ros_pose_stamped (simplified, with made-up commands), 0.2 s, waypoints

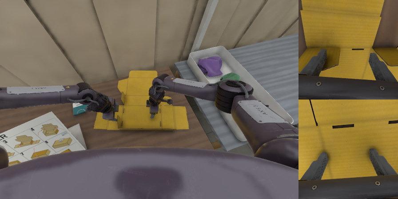R 464 -17 795, 0 9 -100, -100 0 0, 79. L 423 199 855, 21 -14 -97, 98 2 20, 80. Base. Head 0 60. Camera 120 1 1537, 50 0 -87, 0 -100 0
right_pose: {position: {x: 0.4638, y: -0.0175, z: 0.7955}, orientation: {x: -0.707, y: 0.706, z: 0.033, w: 0.034}}
right_gripper: {position: 0.0794}
left_pose: {position: {x: 0.4231, y: 0.1987, z: 0.8549}, orientation: {x: 0.699, y: 0.704, z: 0.023, w: 0.123}}
left_gripper: {position: 0.0804}
base: {forward: 0.0000, left: 0.0000, turn_left: 0.000}
head: {pan: 0.001, tilt: 1.045}

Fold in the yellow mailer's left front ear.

right_pose: {position: {x: 0.4557, y: -0.0176, z: 0.7795}, orientation: {x: -0.707, y: 0.705, z: 0.037, w: 0.041}}
right_gripper: {position: 0.0800}
left_pose: {position: {x: 0.4031, y: 0.1387, z: 0.8549}, orientation: {x: 0.695, y: 0.707, z: 0.030, w: 0.129}}
left_gripper: {position: 0.0800}
base: {forward: -0.0002, left: -0.0001, turn_left: 0.000}
